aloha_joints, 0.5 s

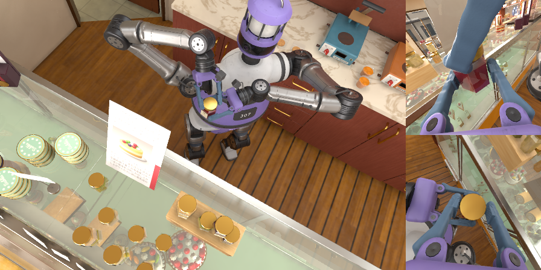R joints 38 135 36 130 -36 80 48, 230 -238 1385, 64 3 -77, 5 -100 1, 50. L joints 116 2 -83 121 -153 35 -87, 232 -240 1334, 11 -99 -10, -99 -11 0, 55. Torso joints 299. Camera 663 -476 2248, -34 19 -92, 27 96 10
[2.017, 0.044, -1.444, 2.115, -2.663, 0.612, -1.525, 0.55, 0.668, 2.359, 0.620, 2.266, -0.622, 1.389, 0.841, 0.50, 0.299]

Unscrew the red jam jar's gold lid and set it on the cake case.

[2.017, 0.044, -1.444, 2.116, -2.663, 0.612, -1.525, 0.45, 0.627, 2.155, 0.636, 2.254, -0.611, 1.396, 0.580, 0.40, 0.300]
